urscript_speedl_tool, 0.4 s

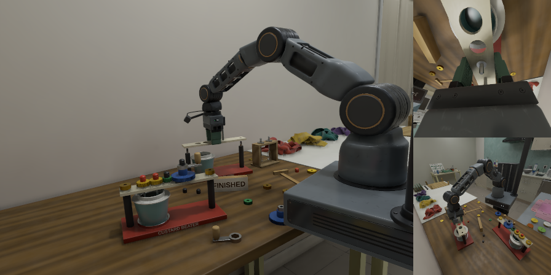R 16 217 1045, 0 100 0, -31 0 95, 44. Base. Camera 365, -1 19 98, 100 6 0

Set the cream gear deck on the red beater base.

speedl(in_tool([0.001, 0.001, 0.007, 0.00, 0.00, 0.00]), a=5)
rq_move(162)
set_base([0.000, 0.000, 0.000])
